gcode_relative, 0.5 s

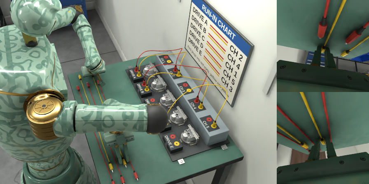R 300 -234 16, -1 -60 -80, 100 -2 0, 18. L 312 310 16, 1 60 -80, -100 1 0, 12. Base. Camera 124 -855 1052, 25 66 -71, 94 -35 0

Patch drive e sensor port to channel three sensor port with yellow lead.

T1 G91 G1 X0.0 Y0.0 Z0.0 A0.0 B0.0 C0.0 S0.0
T2 G91 G1 X0.0 Y0.0 Z0.0 A0.0 B0.0 C0.0 S0.0
